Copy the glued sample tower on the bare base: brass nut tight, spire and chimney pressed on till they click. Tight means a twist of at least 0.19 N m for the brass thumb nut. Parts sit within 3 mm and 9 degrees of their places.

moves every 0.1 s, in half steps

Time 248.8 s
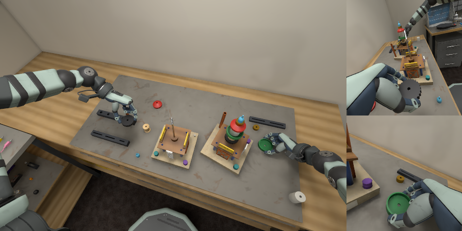C557 R586663318447584513523500597033t513508605i513572606m505537556r492534550e589586230 L449627332510584446402500482030t513491604i512434605m506463555r492464548e388557297

R499490498m500500498r500501498 L513484494
R499484496 L523474492502498499500
R497480497 L528470490502496499500
R499478498 L530466489501496498500
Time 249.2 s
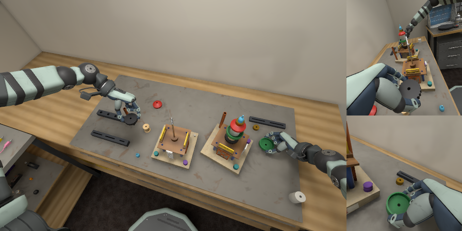C557 R586660318447584513523500597033t513508605i513572606m505537555r492535548e589584229 L454622331511584447402501481030t513491604i512434605m506463555r492464548e389554296

R501478496 L531468491501496498500
R498464486 L533466491502496499500
R495450474 L533464491502496499500
R493442467e508474454 L531460491502496499500
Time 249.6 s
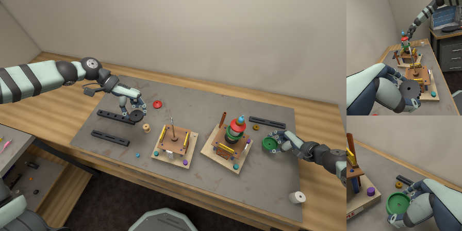C557 R586652315447584513523500597033t513508605i513572606m505537554r492535548e590580224 L461615330513585449402502478030t513491604i512434605m506463555r492464548e390551294

R490440465e507478452 L531460491502496499500
R488442466 L530462489502496499500
R486442465 L528466490499494498500
R478442458500494500500 L528466488
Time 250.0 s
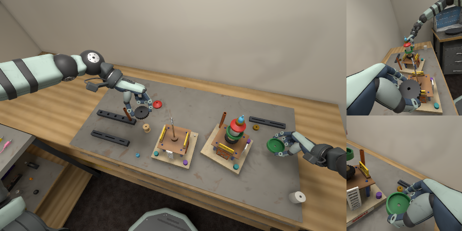C557 R584642309447584513523499597033t513508605i513572606m505537554r492535548e591576213 L467609328515585449403502475030t513491604i512434605m506463555r492464548e391548292

R470440452500490500500 L528464488502496499500
R461444444500484500500 L532468487504496499500
R454448440498482501500 L534474488502496499500
R448452442498480501500 L534480488
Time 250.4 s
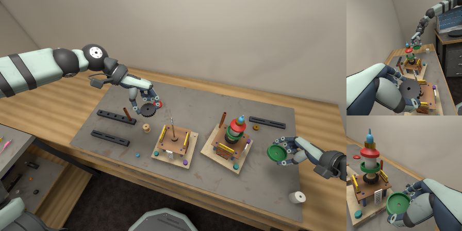C557 R575629296446584507512499599033t513508605i513572606m505537554r492535548e591575201 L475602325516586451404502472030t513491604i512434605m506463555r492464548e394545291

R445458447500480500500 L530486489500498500500
R442460448500478500500e502530470 L528492490
R440460449498478501500e506538476 L527494486
R436462450498478501500e502530485 L526496489
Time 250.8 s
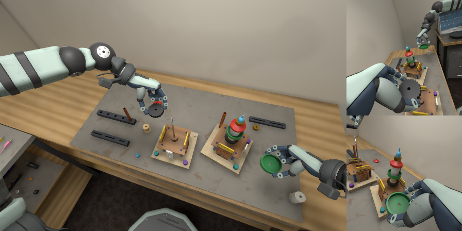C557 R563621285445584499497499600033t513508605i513572606m505537554r492535548e592581193 L481600323517586451404502472030t513491604i512434605m506463555r492464548e397544291

R431464455500478500500e500514492 L524498489
R423466472499478498500e500490506 L526500489
R416470489500476500500 L525502487
R412476504498476501500 L526504489
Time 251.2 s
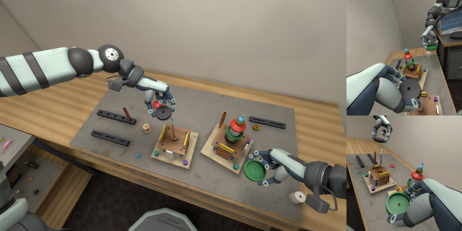C557 R547615281447584490481499598033t513508605i513572606m505537554r492535548e592581194 L487600321516586451404502472030t513491604i512434605m506463555r492464548e400544292

R414480512500478500500 L524502489
R413484516500478500500 L519506493
R410484521501478502500 L510508493
R407484522501480502500 L505510495
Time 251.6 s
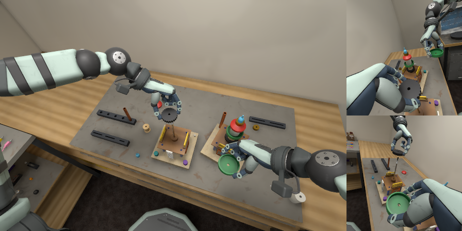C557 R529612285449584481465500594033t513508605i513572606m505537554r492535548e590569204 L491602320516586451404502472030t513491604i512434605m506463555r492464548e403544293

R406482520501480502500 L503510495
R423484514500484500500 L501508498
R448488508500488500500 L501504498
R474492503
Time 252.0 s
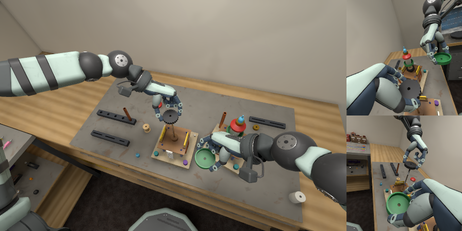C557 R515609288452584475455501589033t513508605i513572606m505537554r492535548e585560216 L491604320517585451404502472030t513491604i512434605m506463555r492464548e404545294

hold
hold
hold
hold
hold
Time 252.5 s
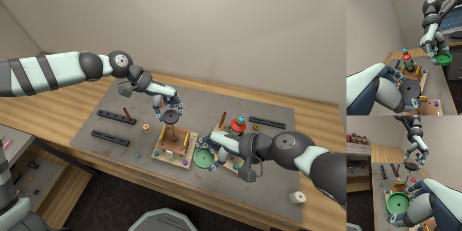C557 R515609288451584476455500589033t513508605i513572606m505537554r492535548e585560216 L492604320517585451404502472030t513491604i512434605m506463555r492464548e404545294

hold
hold
L498500499
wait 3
L500502500499500498500
L501504504499500496500
